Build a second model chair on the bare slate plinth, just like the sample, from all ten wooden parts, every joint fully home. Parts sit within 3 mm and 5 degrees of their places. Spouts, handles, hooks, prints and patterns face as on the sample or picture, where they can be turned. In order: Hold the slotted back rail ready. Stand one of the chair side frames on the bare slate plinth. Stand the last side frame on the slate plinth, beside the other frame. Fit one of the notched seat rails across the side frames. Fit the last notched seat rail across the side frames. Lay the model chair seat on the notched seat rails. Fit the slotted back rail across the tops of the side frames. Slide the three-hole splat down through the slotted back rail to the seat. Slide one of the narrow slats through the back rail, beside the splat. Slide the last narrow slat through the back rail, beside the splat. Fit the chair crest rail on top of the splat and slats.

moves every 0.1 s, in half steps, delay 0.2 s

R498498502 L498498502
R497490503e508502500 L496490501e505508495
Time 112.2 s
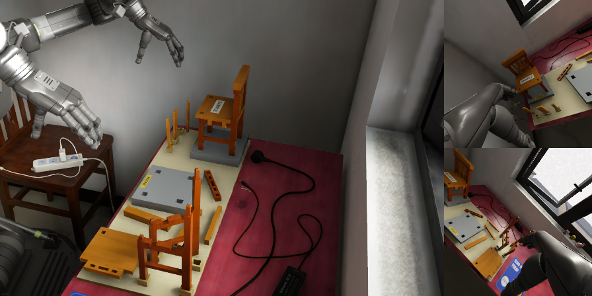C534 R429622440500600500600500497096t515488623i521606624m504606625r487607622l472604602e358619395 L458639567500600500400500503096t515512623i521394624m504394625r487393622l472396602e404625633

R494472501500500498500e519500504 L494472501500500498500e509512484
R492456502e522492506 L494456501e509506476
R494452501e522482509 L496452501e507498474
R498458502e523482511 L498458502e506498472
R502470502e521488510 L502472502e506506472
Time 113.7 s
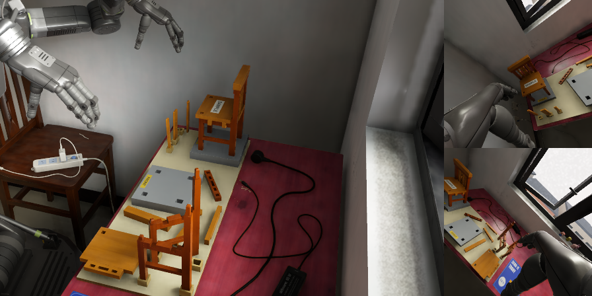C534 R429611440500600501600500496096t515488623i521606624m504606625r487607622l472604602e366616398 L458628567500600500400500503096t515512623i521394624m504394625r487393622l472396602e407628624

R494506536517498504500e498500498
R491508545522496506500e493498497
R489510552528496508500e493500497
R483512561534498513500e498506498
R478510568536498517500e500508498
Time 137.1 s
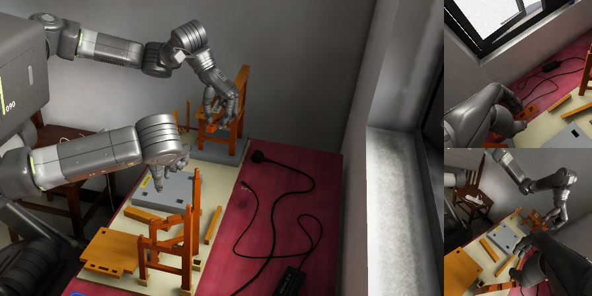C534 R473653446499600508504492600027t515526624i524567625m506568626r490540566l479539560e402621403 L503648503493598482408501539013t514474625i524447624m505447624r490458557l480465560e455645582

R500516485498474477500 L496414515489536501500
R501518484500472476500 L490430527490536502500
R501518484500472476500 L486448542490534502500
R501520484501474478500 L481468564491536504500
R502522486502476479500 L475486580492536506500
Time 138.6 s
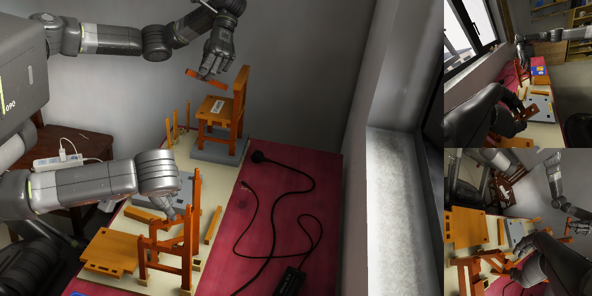C534 R477667438531594514460500592027t515526624i524567625m506568626r490540566l479539560e400629401 L491638539459590482482511598013t514474625i524447624m505447624r490458557l480465560e452639601

hold
L496496502502500499500
hold
hold
hold
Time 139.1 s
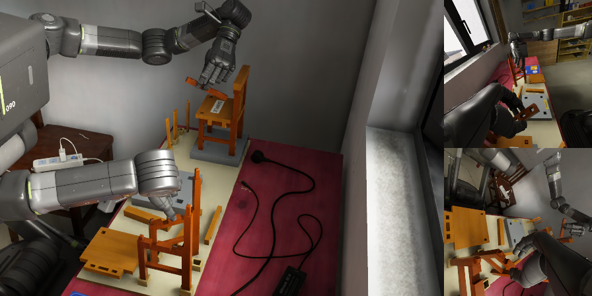C534 R477667438531594514460500592027t515526624i524567625m506568626r490540566l479539560e400629401 L491642539457589485488511599013t514474625i524447624m505447624r490458557l480465560e452642600

L497498499
hold
L497498497
hold
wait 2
R503512501
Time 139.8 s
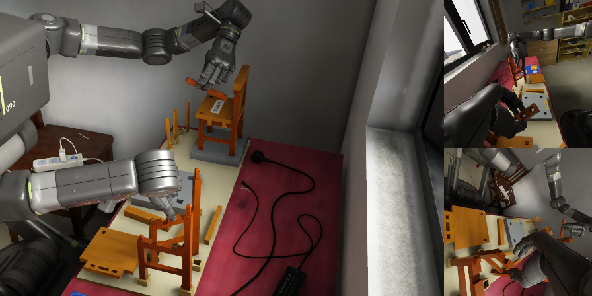C534 R477667438531594514460500592027t515526624i524567625m506568626r490540566l479539560e400629401 L491642539457589485488511599013t514474625i524447624m505447624r490458557l480465560e452642599

R508528503499500498500
R511534504
R509526505
R503516503
hold
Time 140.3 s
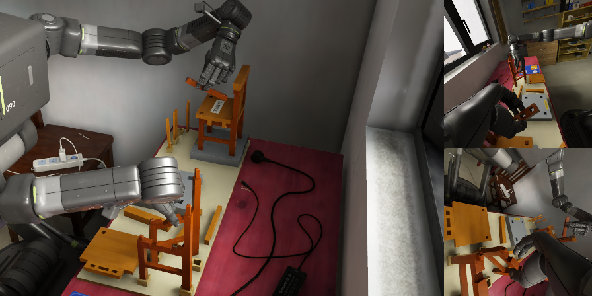C534 R479672439532594513460501592027t515526624i524567625m506568626r490540566l479539560e401631403 L491642539457589485488511599013t514474625i524447624m505447624r490458557l480465560e452642599

hold
hold
Rt500506500i500496500m500495500
hold
Ri500495500m500494500
Rt500505500i500495500m500494500
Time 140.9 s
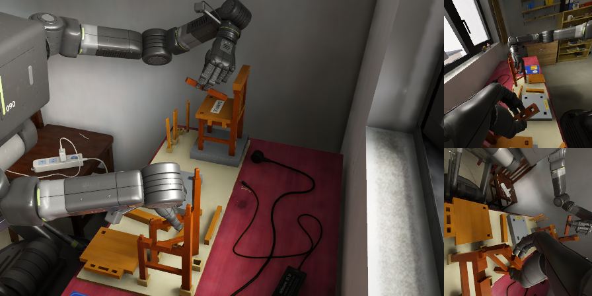C534 R480674439532594513460501592025t515527624i524567625m506567626r490540566l479539560e402632403 L491642539457589485488511599013t514474625i524447624m505447624r490458557l480465560e452642599

Rt500504500i500495500m500494500
Rt500504500i500495500m500494500
Rt500499500i500495500m500499499
Rt501505498i499498499m500497498
R498498501t502514496i499496498m500494497r500501498l500500498
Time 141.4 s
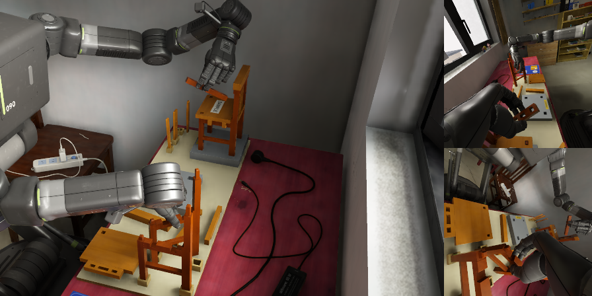C534 R480674439532594513460501592011t515533625i524560626m506559626r490540566l479539560e402632403 L491642539457589485488511599013t514474625i524447624m505447624r490458557l480465560e452642599

Rt502521492i498494497m500491496r500500497l501500497
Rt502521492i498492497
Rt502520493i498491497m499490496r500500497l501501497
Rr500500497
Rl500500498
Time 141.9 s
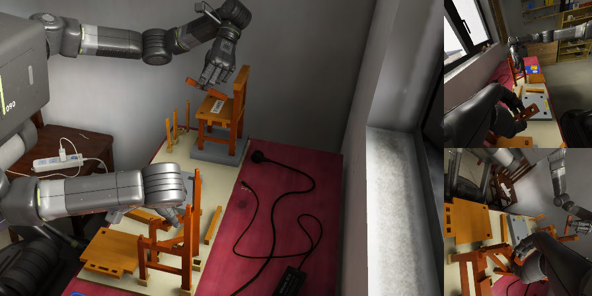C534 R480674439532594513460501592008t515535624i523559625m507558625r490540563l479539557e402632403 L491642539457589485488511599013t514474625i524447624m505447624r490458557l480465560e452642599

Rt501519493r500500497l500500498
hold
Ri499490496m500490495r500501497l500501498
hold
hold
Ri498491497l501499502
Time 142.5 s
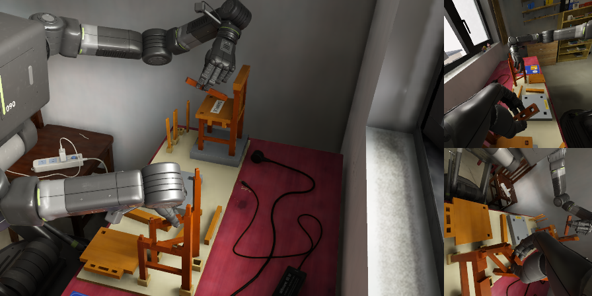C534 R480674439532594513460501592008t515535624i523559625m506558626r490540559l479540553e402632403 L491642539457589485488511599013t514474625i524447624m505447624r490458557l480465560e452642599

hold
hold
Rr500500499l501499502
hold
hold
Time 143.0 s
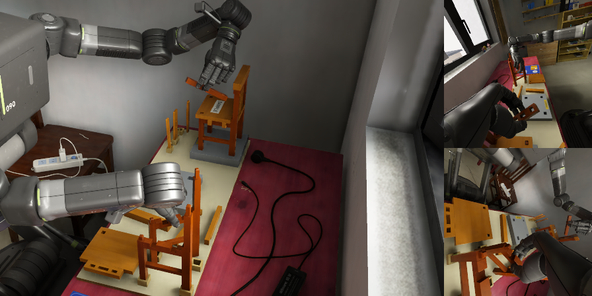C534 R480674439532594513460501592008t515535624i523559625m507558625r490541558l479539555e402632403 L491642539457589485488511599013t514474625i524447624m505447624r490458557l480465560e452642599

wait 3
R498472501e505480502
R498452501
R498460501
R496484502
hold
hold
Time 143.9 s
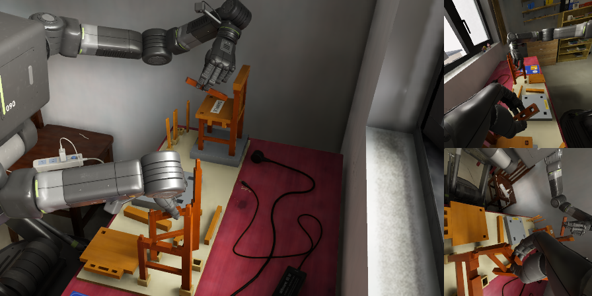C534 R480668439532594513460501592008t515535624i523559625m507558625r490541557l479539555e402629403 L491642539457589485488511599013t514474625i524447624m505447624r490458557l480465560e452642599

hold
hold
R494486545500512500500
R490478588502522499500
R487476610502526499500e496492495 L496498502
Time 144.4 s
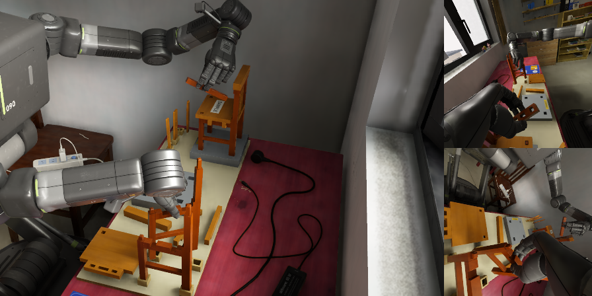C534 R480668439532594513460501592008t515535624i523559625m507558625r490541557l479539555e402629403 L491642539457589485488511599013t514474625i524447624m505447624r490458557l480465560e452642599

R486482608502526499500e503488501
R487486610503526497500e507490506
R488492611503528497500e515490513
R489496609502526499500e523486520
R487498610502526499500e531482530
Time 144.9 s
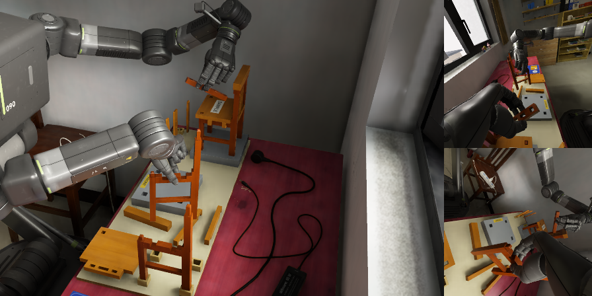C534 R477663466535593507482500598008t515535624i523559625m507558625r490541557l479539555e402627403 L491643539457589485488511599013t514474625i524447624m505447624r490458557l480465560e452642599

R489498609503526497500e534478535
R487496610503526497500e537470542
R486496608501526497500
R489500600501524497500
R492510572504518498500
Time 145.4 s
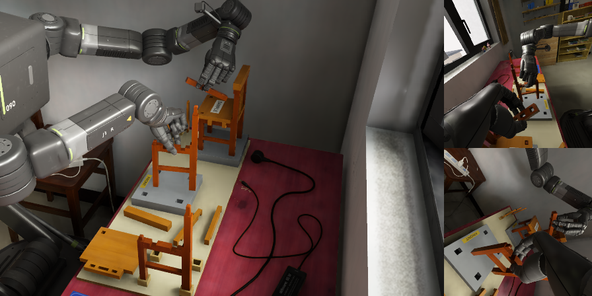C534 R475663496537593499506499600008t515535624i523559625m507558625r490541557l479539555e410620411 L491642539457589485488511599013t514474625i524447624m505447624r490458557l480465560e452642599

R494520540502512499500
R497514512
hold
R497498497
hold
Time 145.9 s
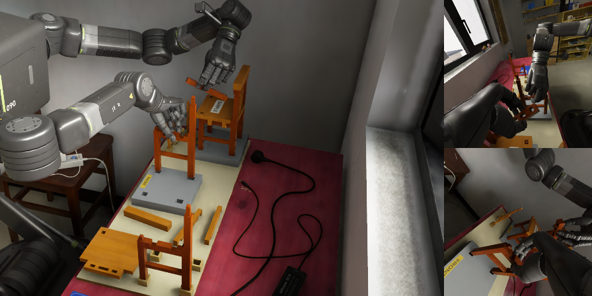C534 R474667512537593494520498598008t515535624i523559625m507558625r490541557l479539555e418618421 L491643539457589485488511599013t514474625i524447624m505447624r490458557l480465560e452642599

hold
hold
hold
hold
hold
R497496497
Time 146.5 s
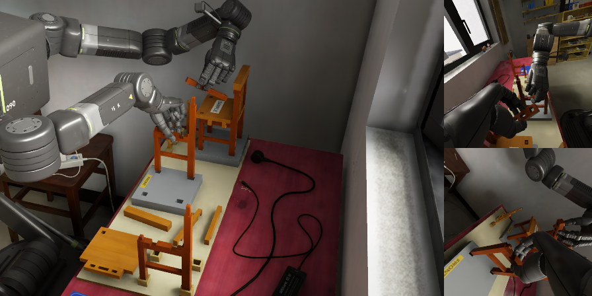C534 R473667512537593494520498598008t515535624i523559625m507558625r490541557l479539555e418618421 L491643539457589485488511599013t514474625i524447624m505447624r490458557l480465560e452642599

hold
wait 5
R498498496
R500498496
R501498497500498500500
hold
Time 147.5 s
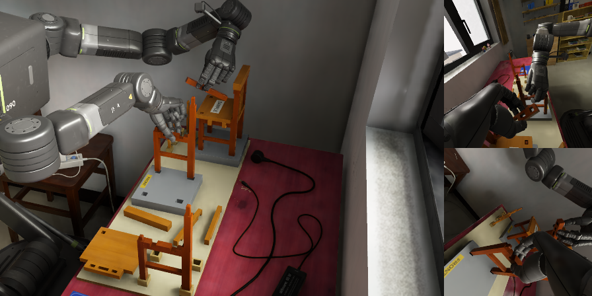C534 R473667511537593494520498598008t515535624i523559625m507558625r490541557l479539555e417618421 L491643539457589485488511599013t514474625i524447624m505447624r490458557l480465560e452642599

hold
hold
R495498498
R495498498499502498500
hold
hold
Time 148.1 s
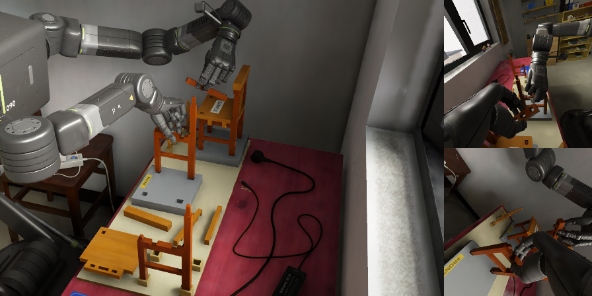C534 R474667511537593494520498598008t515535624i523559625m507558625r490541557l479539555e417618421 L491643539457589485488511599013t514474625i524447624m505447624r490458557l480465560e452642599

hold
hold
R496498502
hold
R497498499
hold
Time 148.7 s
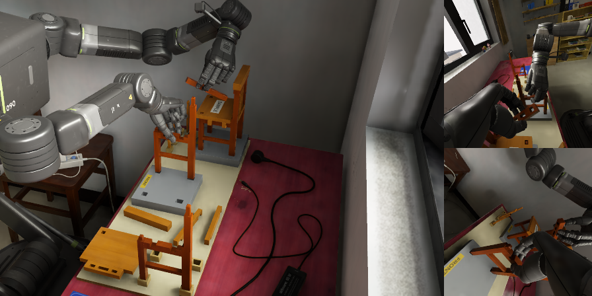C534 R474667511538592494520499598008t515535624i523559625m507558625r490541557l479539555e417618421 L491643539457589485488511599013t514474625i524447624m505447624r490458557l480465560e452642599

hold
hold
R497500499
R497504499
R497508499
R497506499
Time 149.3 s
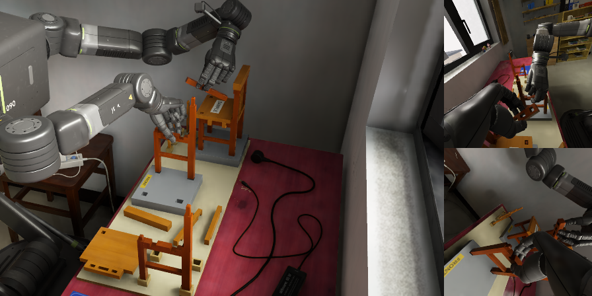C534 R474667512538592494520499598008t515535624i523559625m507558625r490541557l479539555e417618421 L491643539457589485488511599013t514474625i524447624m505447624r490458557l480465560e452642599

R497502499
hold
hold
hold
hold
hold
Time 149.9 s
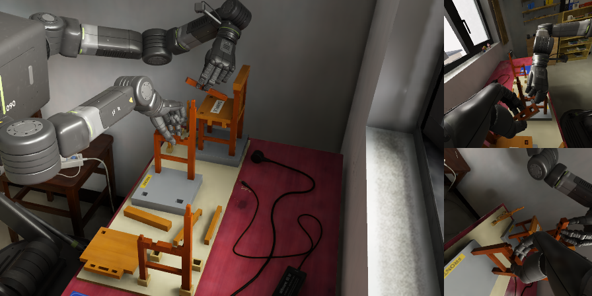C534 R474669512538592494520499598008t515535624i523559625m507558625r490541557l479539555e418619421 L491643539457589485488511599013t514474625i524447624m505447624r490458557l480465560e452642599

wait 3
R497506497
R497514497
R497516499503498501500
R499514498
R499508498500500500500
R497502499
hold
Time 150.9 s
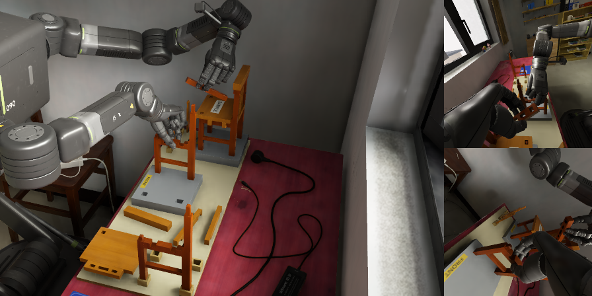C534 R474673511537593495519498598008t515535624i523559625m507558625r490541557l479539555e417622421 L491643539457589485488511599013t514474625i524447624m505447624r490458557l480465560e452642599

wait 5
Rt501510497i499495499m500495498l500499501
Rt500501500i500499500m500499500l500500501
Rt500499500i500501500m500501500l500501500
Rt500499500i500502500m500502500l500501500
Rt500498500i500503500m500502500
Rt500498500i500503500m500503500
Rt500493500i500506500m500507500r500500503l501500501
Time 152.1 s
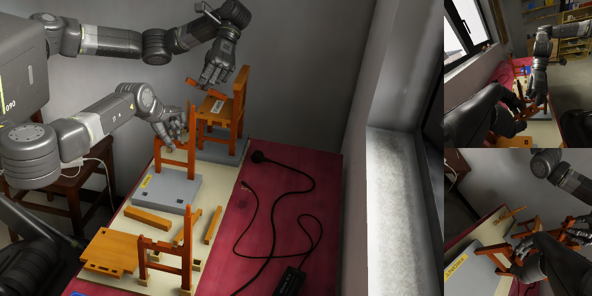C534 R474673512537593494520498598012t515533624i523561626m507560626r490541557l479539556e418622421 L491643539457589485488511599013t514474625i524447624m505447624r490458557l480465560e452642599

Rr500499504l501500502
hold
Rm499502500r500500505l500500502
Rl500500502
hold
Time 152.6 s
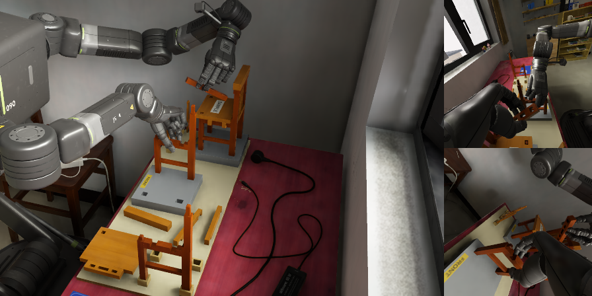C534 R474673512537593494520498598026t515526624i523567626m507567626r490540560l479539557e418622421 L491643539457589485488511599013t514474625i524447624m505447624r490458557l480465560e452642599

Rr500500502
Rr500500502
hold
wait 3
R487472500e497476497
R479446497
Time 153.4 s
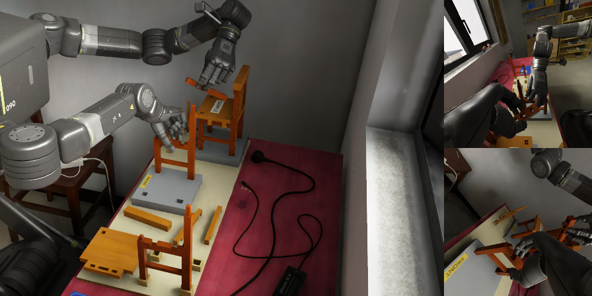C534 R474673512537593494520498598027t515526624i523567626m506568626r490540566l479539559e418622421 L491643539457589485488511599013t514474625i524447624m505447624r490458557l480465560e452642599

R482442475501500502500
R493458446500502504500
R500474419501502506500
R503490402501502506500
R503498393501502506500
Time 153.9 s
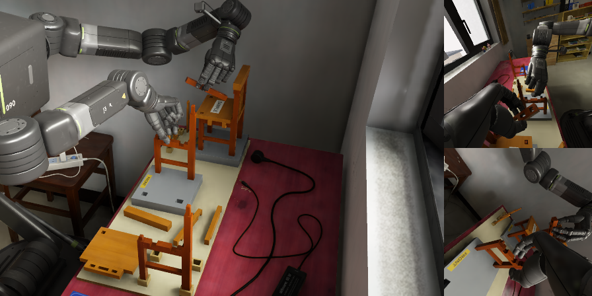C534 R471662504536593494521498598027t515526624i523567626m506568626r490540566l479539559e414616416 L491643539457589485488511599013t514474625i524447624m505447624r490458557l480465560e452642599

R502498391501500506500e450512448
R502498391501500506500e449510453
R503496393501502506500e453512460
R503498393501502506500e455514466
R504498395500502504500
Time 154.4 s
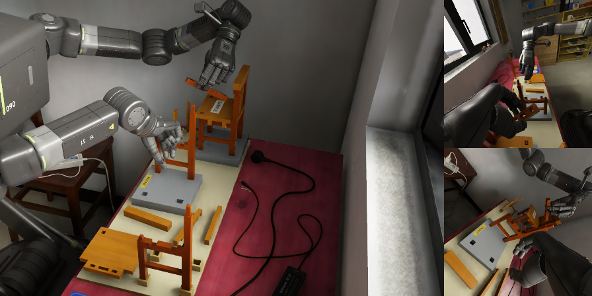C534 R472662475530595495521499598027t515526624i523567626m506568626r490540566l479539559e400619401 L491643539457589485488511599013t514474625i524447624m505447624r490458557l480465560e452642599

R503498393498502505500
R503498393499502507500
R502498395501502506500e475506485
R502498395501502506500e480500490
R504498395e486500493
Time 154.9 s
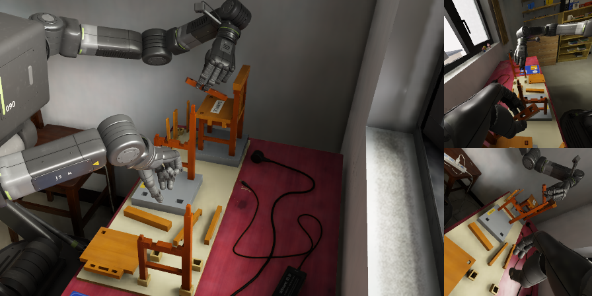C534 R473662446525597495523499597027t515526624i523567626m506568626r490540566l479539559e389623394 L491643539457589485488511599013t514474625i524447624m505447624r490458557l480465560e452642599

R505500401500502504500
R505516425
R507528457499500503500
R505520482
R501506497
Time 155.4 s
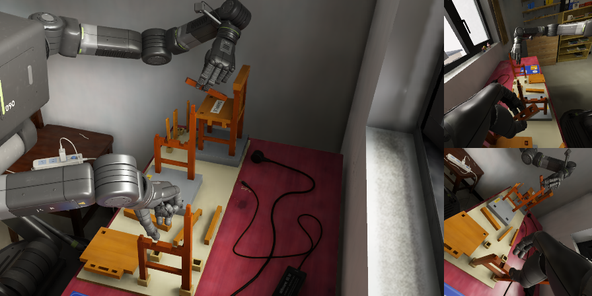C534 R474664421521598496525499597027t515526624i523567626m506568626r490540566l479539559e386624392 L491643538457589485488511599013t514474625i524447624m505447624r490458557l480465560e452642599

hold
hold
hold
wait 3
R497496503
hold
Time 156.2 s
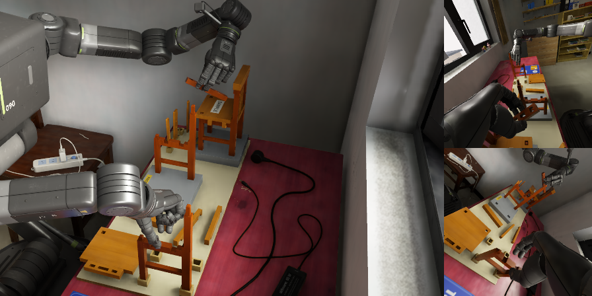C534 R475667419520598495524500597027t515526624i523567626m506568626r490540566l479539559e386625392 L491643539457589485488511599013t514474625i524447624m505447624r490458557l480465560e452642599

R499496503
hold
hold
R502514499
R504530498499500503500
R506536499
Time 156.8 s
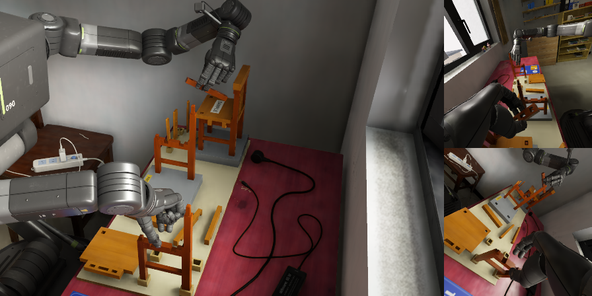C534 R475666420520598495524500597027t515526624i523567626m506568626r490540566l479539559e386625392 L491643539457589485488511599013t514474625i524447624m505447624r490458557l480465560e452642599

R504530500
R502516499
hold
hold
hold
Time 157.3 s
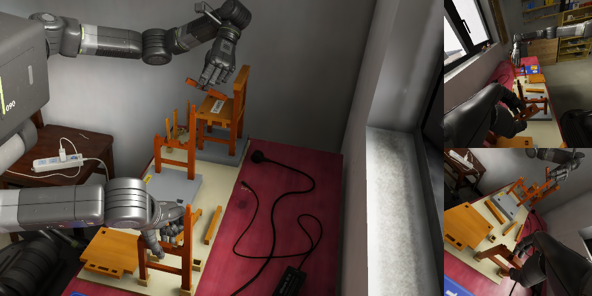C534 R477674419519598495524500597027t515526624i523567626m506568626r490540566l479539559e388628393 L491643538457589485488511599013t514474625i524447624m505447624r490458557l480465560e452642599

Rt500503500i500497500m500496500
Rt500505500i500494500m500494500
Rt500505500
Rt500505500i500494500m500494500
Rt500505500i500494500m500494500
Rt500504500i500494500m500494500
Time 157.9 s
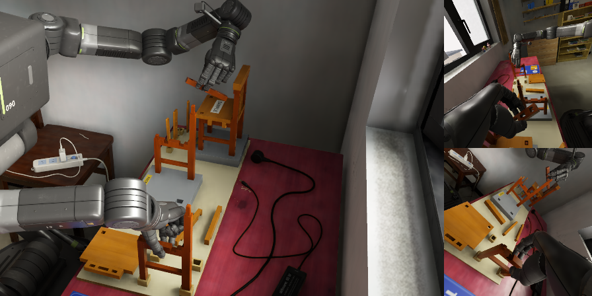C534 R477674419519598495524501597018t515530624i524563626m506563626r490540566l479539559e388628393 L491643539457589485488511599013t514474625i524447624m505447624r490458557l480465560e452642599

Rt500500499i500493500m500494500
Rt501508498i499496499m500497498
Rt502516495i499494497m500495496r500500497l500500498
Rt503524492i498493496m500493495l501500497
Rt502521492i498491496
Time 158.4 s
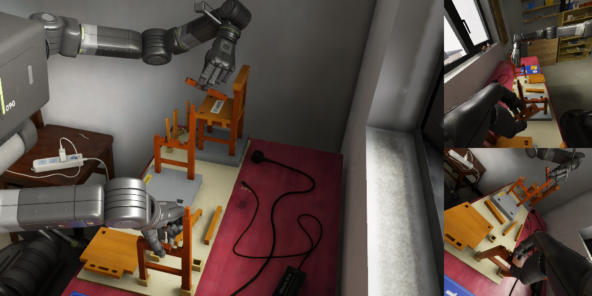C534 R477674419519598495524501597010t515531625i524556626m506556626r490540566l479539559e388628393 L491643539457589485488511599013t514474625i524447624m505447624r490458557l480465560e452642599

Rt502521493i498489496m499490496r500500497l501501497
Rt502520493
Rr499500497l500500498
Rr499500497l500500498
hold
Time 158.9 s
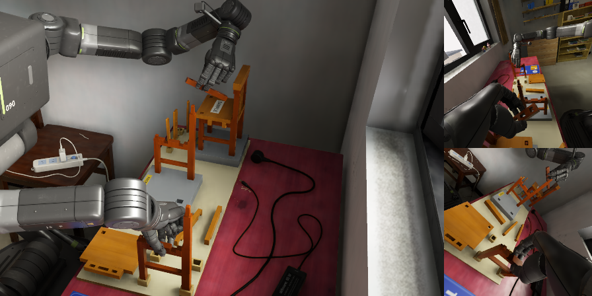C534 R477674419519598495524501597008t515534624i524558626m506558626r491540561l479540555e388628393 L491642538457589485488511599013t514474625i524447624m505447624r490458557l480465560e452642599

Rr500501497l500501498
hold
hold
Rl501499503
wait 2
Rl501499502
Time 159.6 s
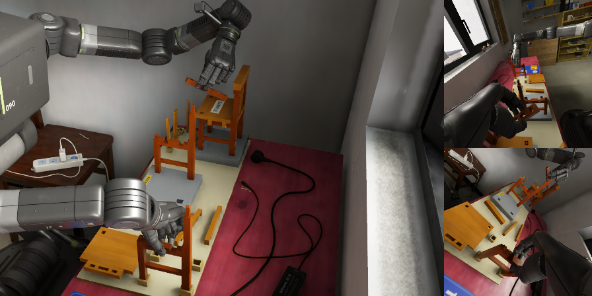C534 R477674419519598495524500597008t515534624i524558626m506558626r490541557l479540553e388628393 L491643539457589485488511599013t514474625i524447624m505447624r490458557l480465560e452642599

hold
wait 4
R499472503
R499452503e503476501
R498460501
R496482502
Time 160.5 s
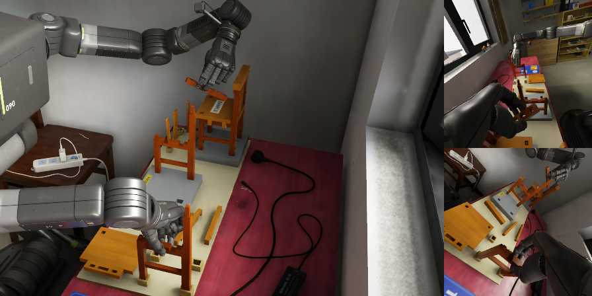C534 R477672419519598495524501597008t515534624i524558626m506558626r490541557l479539556e388628393 L491643538457589485488511599013t514474625i524447624m505447624r490458557l480465560e452642599

hold
R498498501
hold
hold
hold
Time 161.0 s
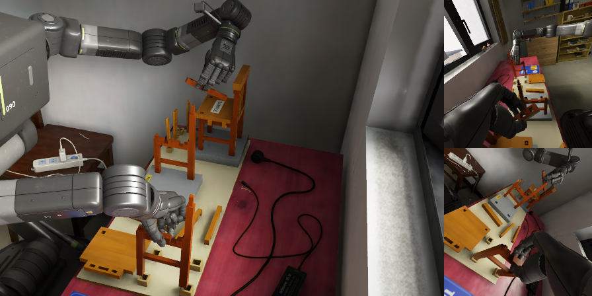C534 R477668419519598495524501597008t515534624i524558626m506558626r490541557l479539556e388625393 L491642538457589485488511599013t514474625i524447624m505447624r490458557l480465560e452642599

R493486543499500498500
R486476584
R484474602501500497500
R485480602501500497500e510488507
R485488602501500497500e512486508
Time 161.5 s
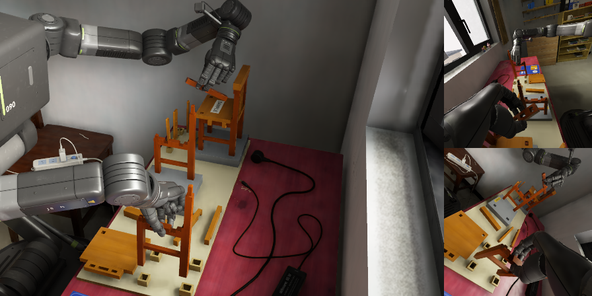C534 R475666428520598494524501597008t515534624i524558626m506558626r490541557l479539556e388624393 L491643538457589485488511599013t514474625i524447624m505447624r490458557l480465560e452642599

R485494602e518490511
R484498602499500498500e525494515
R484494604501500497500e529488520
R484498602501500497500
R485496600
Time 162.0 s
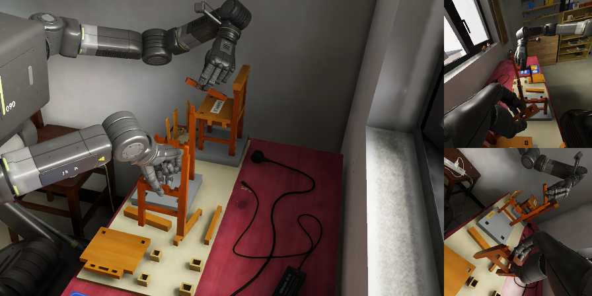C534 R472663455522597494525500597008t515534624i524558626m506558626r490541557l479539556e392621395 L491643539457589485488511599013t514474625i524447624m505447624r490458557l480465560e452642599

R485498600501500497500
R486502593
R488512565e530494526
R492518535
R496512511
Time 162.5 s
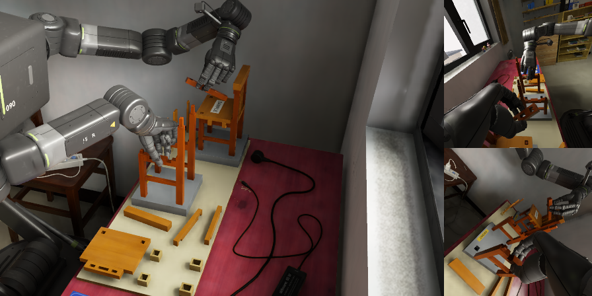C534 R469663480523597494525500597008t515534624i524558626m506558626r490541557l479539556e402619403 L491643539457589485488511599013t514474625i524447624m505447624r490458557l480465560e452642599

hold
R497498499
R497498499
hold
hold
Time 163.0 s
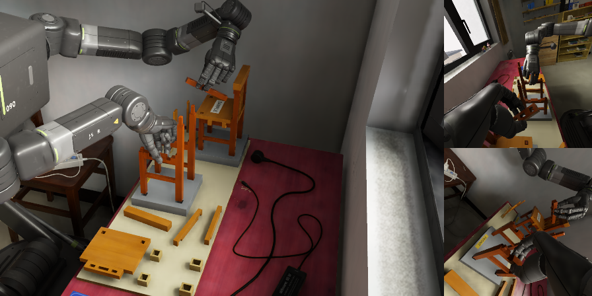C534 R468667487524597495525499597008t515534624i524558626m506558626r490541557l479539556e404619405 L491643539457589485488511599013t514474625i524447624m505447624r490458557l480465560e452642599

hold
hold
hold
R497498497
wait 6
R498498501501498497500
hold
hold
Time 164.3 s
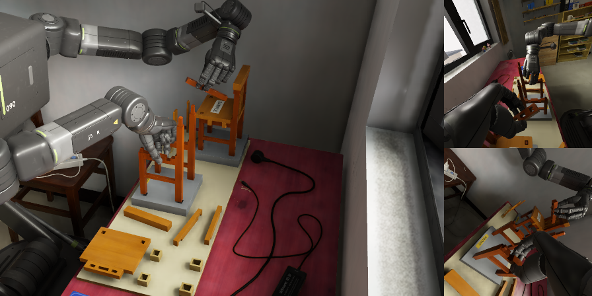C534 R468667487524597495525499597008t515534624i524558626m506558626r490541557l479539556e404619405 L491643539457589485488511599013t514474625i524447624m505447624r490458557l480465560e452642599

hold
hold
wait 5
R497498499500502500500
hold
hold
